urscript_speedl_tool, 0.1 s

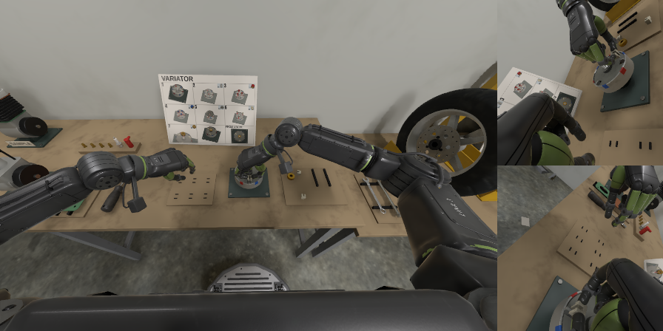R 3 484 328, 0 100 0, -100 0 -1, 3, tips 18 33 106, 18 58 108, 6 45 63, -10 43 56, -22 42 51. L -202 443 315, 8 95 30, -79 24 -56, 8, tips 15 -31 124, 15 -63 125, 6 -44 74, -10 -40 66, -21 -39 60. Base. Head -1 51. Camera 1352, 0 78 62, 100 0 0

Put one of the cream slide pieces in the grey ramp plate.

speedl(in_tool([0.000, 0.000, 0.000, 0.00, 0.00, 0.00]), a=5) # right
rq_move(255) # right
set_thumb([0.000, 0.000, 0.000]) # right
set_index([0.000, 0.000, 0.000]) # right
set_middle([0.000, 0.000, 0.000]) # right
set_ring([0.000, 0.000, 0.000]) # right
set_little([0.000, 0.000, 0.000]) # right
speedl(in_tool([0.000, 0.000, 0.000, 0.00, 0.00, 0.00]), a=5) # left
rq_move(234) # left
set_thumb([0.000, 0.000, 0.000]) # left
set_index([0.000, 0.000, 0.000]) # left
set_middle([0.000, 0.000, 0.000]) # left
set_ring([0.000, 0.000, 0.000]) # left
set_little([0.000, 0.000, 0.000]) # left
set_base([0.000, 0.000, 0.00])
set_head([0.00, 0.00])
